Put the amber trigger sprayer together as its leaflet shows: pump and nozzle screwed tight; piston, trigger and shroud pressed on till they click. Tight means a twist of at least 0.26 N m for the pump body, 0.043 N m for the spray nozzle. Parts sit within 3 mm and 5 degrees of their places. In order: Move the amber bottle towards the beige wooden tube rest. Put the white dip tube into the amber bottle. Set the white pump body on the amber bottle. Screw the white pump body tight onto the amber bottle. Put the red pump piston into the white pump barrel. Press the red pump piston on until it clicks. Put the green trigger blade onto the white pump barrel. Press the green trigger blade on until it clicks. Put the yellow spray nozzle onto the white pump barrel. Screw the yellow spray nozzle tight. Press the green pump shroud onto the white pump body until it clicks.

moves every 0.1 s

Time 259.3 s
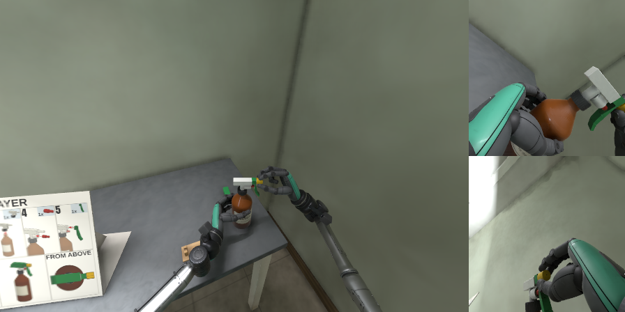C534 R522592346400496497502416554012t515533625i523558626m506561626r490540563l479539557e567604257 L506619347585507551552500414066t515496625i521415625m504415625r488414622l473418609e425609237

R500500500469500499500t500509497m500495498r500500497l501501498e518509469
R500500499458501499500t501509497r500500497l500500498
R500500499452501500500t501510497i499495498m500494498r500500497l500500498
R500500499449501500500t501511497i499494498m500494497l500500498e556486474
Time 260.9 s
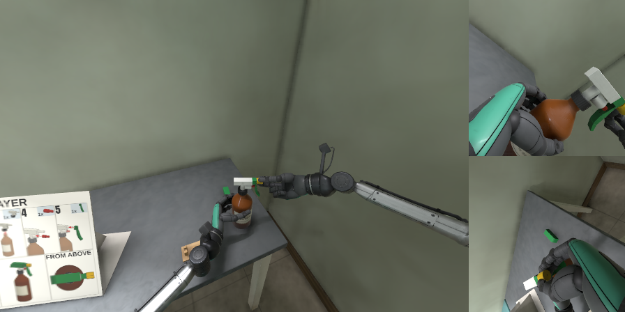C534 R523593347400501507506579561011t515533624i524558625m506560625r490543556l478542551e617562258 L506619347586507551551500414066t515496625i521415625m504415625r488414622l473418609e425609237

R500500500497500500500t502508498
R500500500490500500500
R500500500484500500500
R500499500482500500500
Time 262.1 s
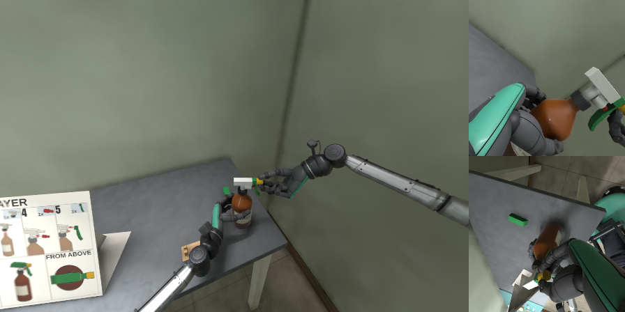C534 R523593347400506506506600496011t513533624i524557625m507561625r490543556l478542551e611559269 L506619347586507551551500414066t515496625i521415625m504415625r488414622l473418609e425609237

R500500501481500500500
R500500500481500500500m499491496
R500500500483500500500t505510497i500498499m499491496
R500500500488500500500t505511497
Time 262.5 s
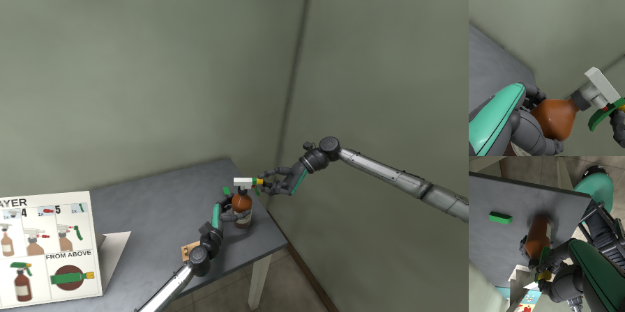C534 R523593347400508505506596472010t513533624i524556625m506561625r490543556l478542551e606557274 L506619347586507551551500414066t515496625i521415625m504415625r488414622l473418609e425609237

R500500500492500500500t505512497i499497499
R500500500502500500500 L500500500500500500500
Rt506512496
hold
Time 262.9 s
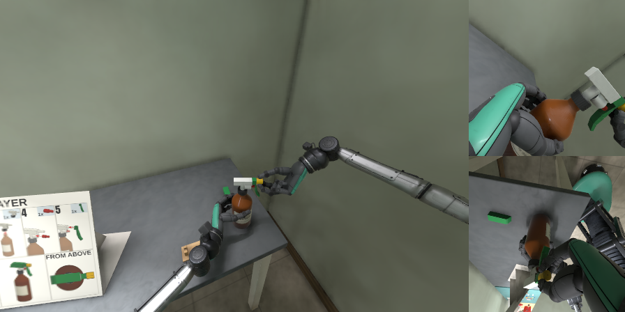C534 R523593347400508505506596472010t514534624i523556625m506561625r490543556l478542551e606558275 L506619347586507551551500414066t515496625i521415625m504415625r488414622l473418609e425609237

Lt503460493m500511499r501506499
hold
Rt504508498i500498499m500493497
Rt501503500i500499500m500498500
Rt500499500i500501500m500501500
Rt500499500i500502500m500502500
Rt501499500i500503500
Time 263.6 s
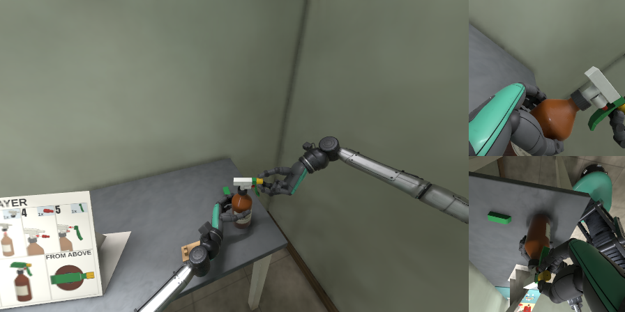C534 R523593347400508505506596472014t513531624i524558625m506563626r490543556l478542551e606558275 L506619347586507551551500414066t515496625i521415625m504415626r488415622l473418609e425609237

Rt501498500i500503500m500502500
Rt501497500i500503500m500502500
hold
Rt500499500i500504500r500498504l500499503
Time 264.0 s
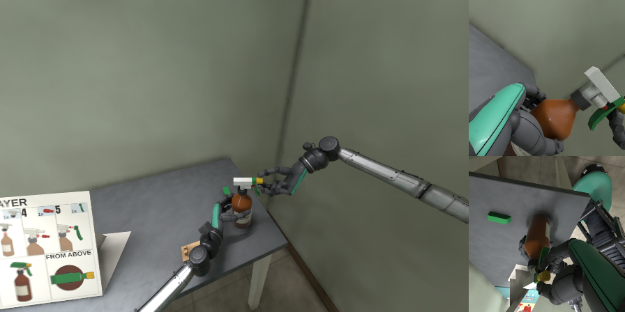C534 R523593347400508505506596472020t514528624i524562625m506565626r490543556l478542551e606558275 L506619347586507551551500414066t516496625i521415625m504415626r488415622l473418609e425609237

Rr500499503
Rt501500500r500498506l501498506
Rr500499504
Ri500501501r500500504l500500503
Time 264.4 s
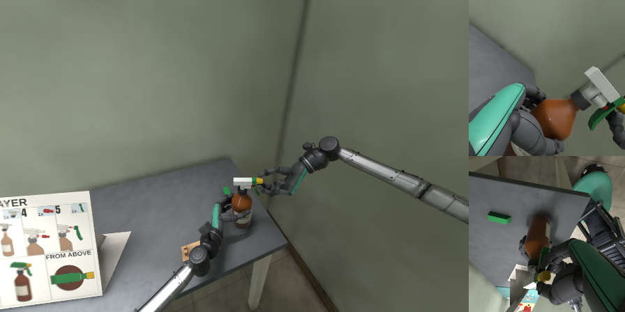C534 R523593347400508505506596472021t515528624i524565625m506565626r490541562l479539557e606558275 L506619347586507551551500414066t516496625i521415625m504415626r488415622l473418609e425609237

Rr500500502l500500502
Rr500500502l500500502
Rt500503500i500496500m500496500r500499503
Rt500505500i500493499m500494499r500499502
Ri500493499
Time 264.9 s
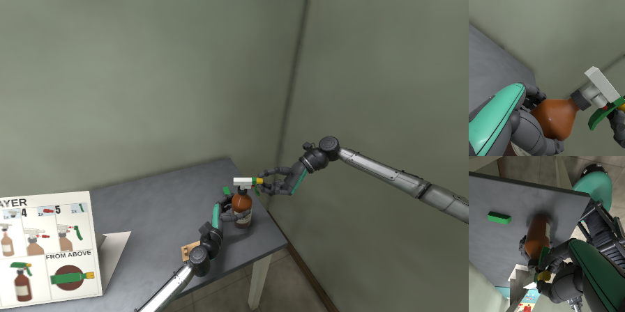C534 R523593347400508505506596472014t515531624i524560625m506561625r490540566l478539559e606558275 L506619347586507551551500414066t516496625i521415625m504415626r488415622l473418609e425609237

Rt500502500i500494500m500497500
Rt500499500i500496500m499500500
Ri500495500m500500499
Rt500506499i499499499m500497499
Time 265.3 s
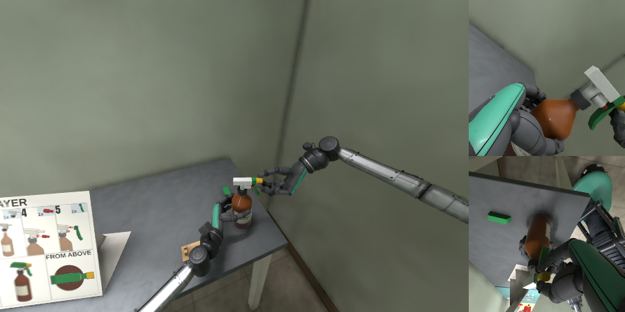C534 R523593347400508505506596472013t515530625i525556626m506561625r490540566l478539559e606558275 L506619347586507551551500414066t516496625i521415625m504415626r488415622l473418609e425609237

Rt501512497i499498498m500495498r500500497l501500498
Rt501510498i499499499m500496499
Ri499497499r500500497l501500497
Rt501509497i499496499m500495498r500500497
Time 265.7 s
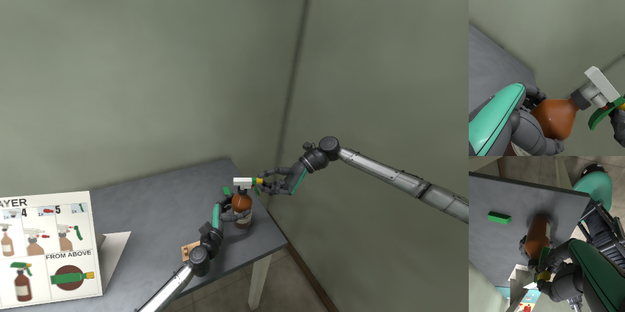C534 R523593347400508505506596472011t515532625i524557625m506560625r490540563l479540556e606557275 L506619347586507551551500414066t516496625i521415625m504415626r488415622l473418609e425609237

Rr500500497l500500498
Rt501510497r500500497l500500498
R500500499498500500500r500500497l500501498
R500499499493500500500l500501498 Lt501460493r500506500
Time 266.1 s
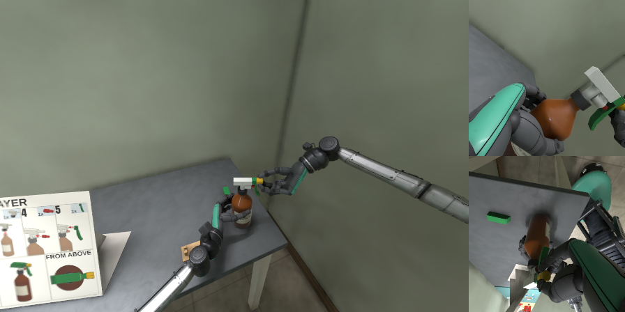C534 R523593347400508505506595470011t515533624i524557625m506560625r490540559l479540554e606557275 L506619347586507551551500414066t516496625i521415625m504415626r488415622l473418609e425609237

R500499500489500500500i499496498m500494498r500501498l500501498
R499500500487500500500l500501498
R500500500486500500500
R500500500486500500500t501508498i499497500r499501499l500501499
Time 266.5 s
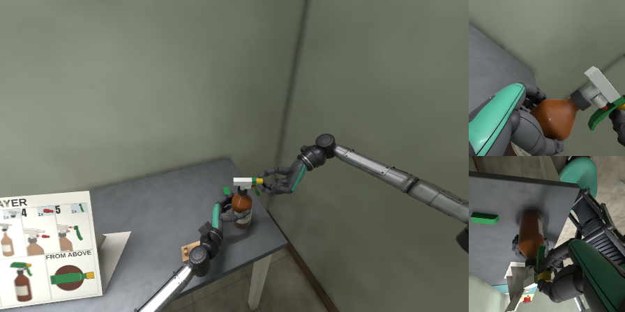C534 R523593347400509504506588453011t514533624i524556625m507561626r490541557l478541552e602557278 L506619347586507551551500414066t515496625i521415625m504415626r488415622l473418609e425609237

R500499500486500500500
R500499500486500500500t503509498r500501499
R500499500486500500500r500501499
R500500500486500500500t504510497i499497498m499492496
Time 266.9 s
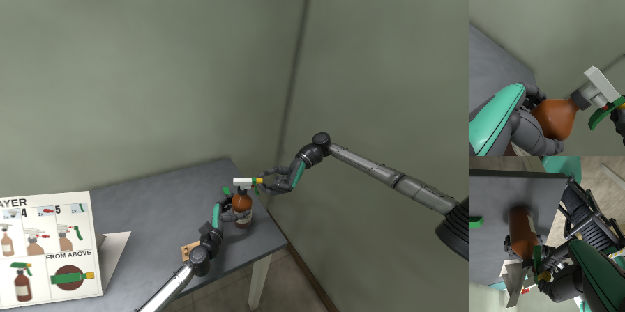C534 R524593347400509502506577436011t513533624i524556626m507561626r490542556l478542551e598558282 L506619347586507551551500414066t515496625i521415625m504415626r488415622l473418609e425609237

R500500500486500500500t504511497r500501499
R500499499486500500500t505513496i499496498m499491496
R500499499486500500500
R500499500486500500500
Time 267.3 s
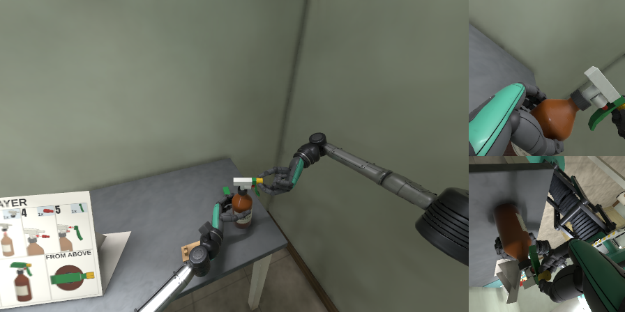C534 R523593347400510501506563423010t512534624i523555625m506562626r490543556l478542551e592558285 L506619347586507551551500414066t515496625i521415625m504415626r488415622l473418609e425609237

R500500500487500499500t506512497m499490496
R500499499504500500500 L500500500
R500499499
Rt504511497i500499500m500489495
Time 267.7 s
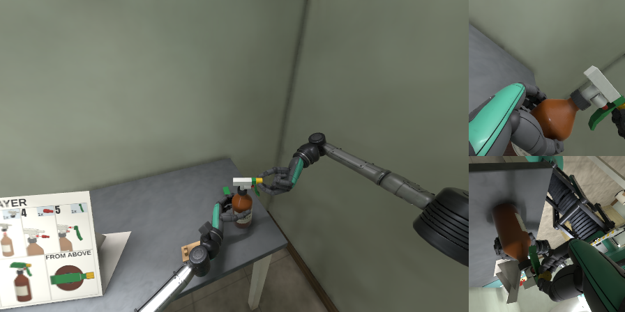C534 R523593347400510501506564423009t515534624i523555624m506562626r490543556l478542551e592558286 L506619347586507551551500414066t515496625i521415625m504415626r488415622l473418609e425609237

hold
Ri499497499
Rt501506498i499498499m499494497
Rt500501500i500500499m499499500
Rt500499500i500501500m500501500
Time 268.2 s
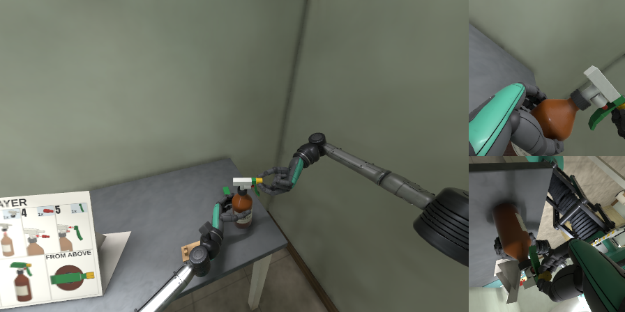C534 R523593347400510501506564423011t515533624i524556624m506563626r490543556l478542551e592558286 L506619347586507551551500414066t515496625i521415625m504415626r488415622l473418609e425609237

Rt500499500i500502500m500502500
Rt500498500i500503501m500502500
Rt500498500i500503500m500502500
Rt500497500i500504500m500503500
Rm500502500
hold
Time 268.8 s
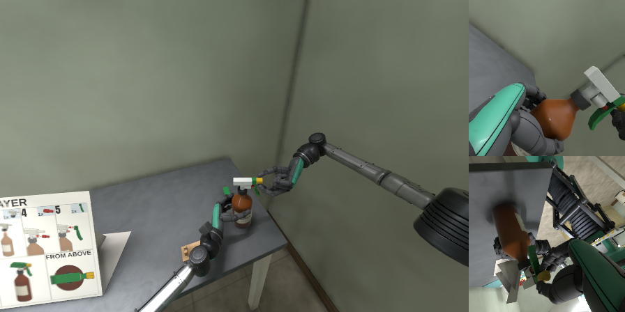C534 R523593347400510501506564423020t515529624i524561625m506567626r490543556l478542551e592558286 L506619347586507551551500414066t515496625i521415625m504415626r488415622l473418609e425609237

Ri500504501m500499500r500500503l501498502
Rr500499504l500499503
Rr500498507l500498505
Ri500501500r500499504
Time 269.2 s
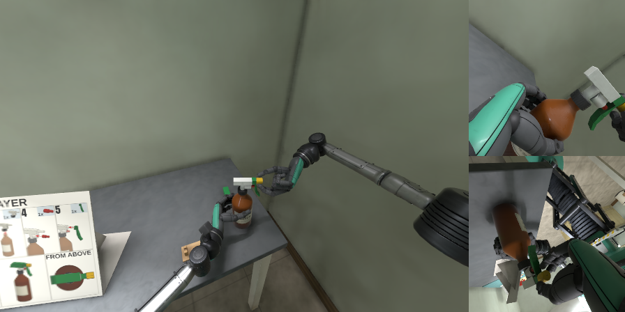C534 R523593347400510501506564423021t515529624i524564626m506566626r490541562l478540555e592558286 L506619347586507551551500414066t515496625i521415625m504415626r488415622l473418609e425609237

Ri500501500r500501503l500500502 Lt500460493m501512498
Rr500500502l501500502
Lt500477498i500513499m500507499r500503500
Rr500500502l500500502 Lt500498500i500501500m499501500r500501500
Rr500500502l500500502 Lt500501500i500499500m500499500r500499500l500499500
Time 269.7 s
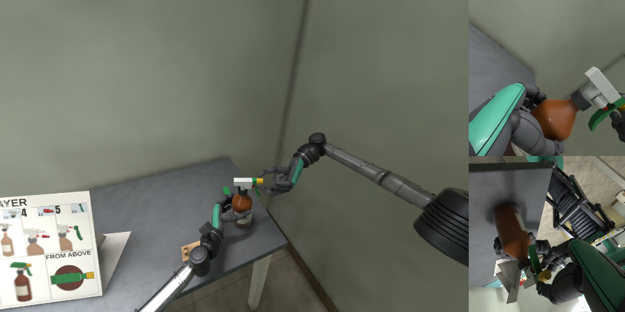C534 R523593347400510501506564423021t515529624i524565626m506566626r490541565l478540558e592558286 L506619347586507551551500414069t515498624i521414625m504414626r488414622l473418609e425609237

Rr500499501 Lt500501500i500498500m500498500r500498500l500498500
Rr500499501 Lt500501500i500498500m500497500r500497500l500497500
Lt500501500i500497500m500497500r500497500l500497500
Lt500505500i500492500m500492500r500492500l500493500
Lt500504500l500490498
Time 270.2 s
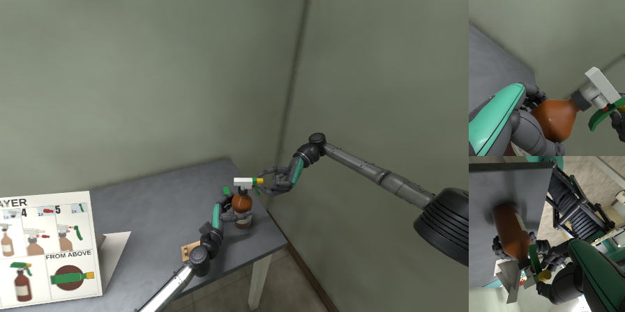C534 R523593347400510501506564423021t515529624i524565626m506566626r490540566l479540560e592558286 L506619347586507551551500414080t515502624i521407625m504407626r488407622l472410609e425609237

Lt500501500
Ll500495498
R506500500 L495499497
R518500500 L486497491
